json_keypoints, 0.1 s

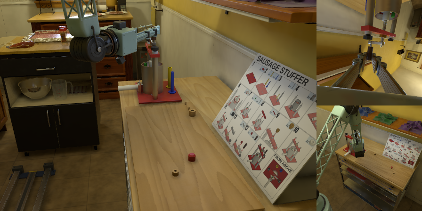R 820 227 1179, 71 71 3, -71 70 4, 23. Base. Camera 656 -946 1378, 14 90 -41, 99 -16 -1
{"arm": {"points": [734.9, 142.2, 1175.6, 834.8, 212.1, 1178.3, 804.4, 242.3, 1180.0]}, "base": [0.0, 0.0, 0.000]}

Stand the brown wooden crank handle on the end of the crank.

{"arm": {"points": [735.9, 143.2, 1164.9, 833.8, 214.9, 1168.9, 807.3, 241.2, 1170.5]}}
